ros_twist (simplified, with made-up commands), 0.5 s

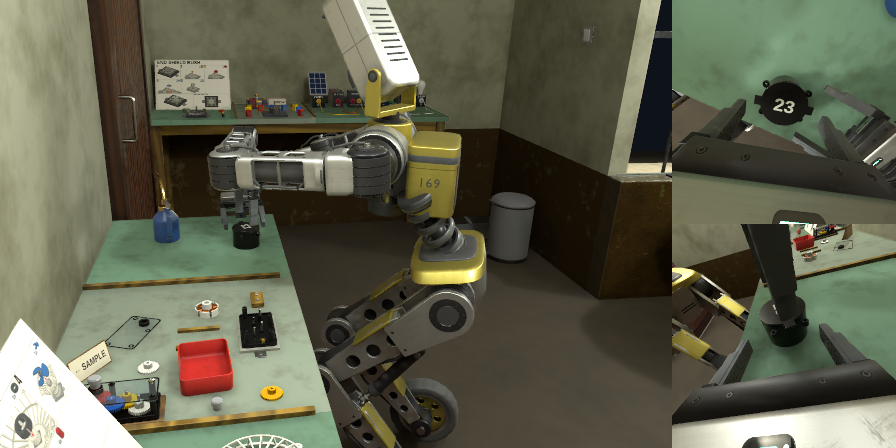R 452 -113 41, -44 83 -34, 88 47 0, 94. L 425 -61 89, 0 0 -100, 65 -76 0, 101. Base. Camera -141 1351 627, 20 -91 -35, -97 -23 2

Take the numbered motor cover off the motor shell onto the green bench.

right_twist: {linear: {x: -0.026, y: 0.061, z: -0.026}, angular: {x: 0.00, y: 0.00, z: 0.00}}
right_gripper: {position: 0.094}
left_twist: {linear: {x: 0.004, y: 0.001, z: -0.038}, angular: {x: 0.00, y: 0.00, z: 0.00}}
left_gripper: {position: 0.101}
cmd_vel: {linear: {x: 0.000, y: 0.000}, angular: {z: 0.000}}
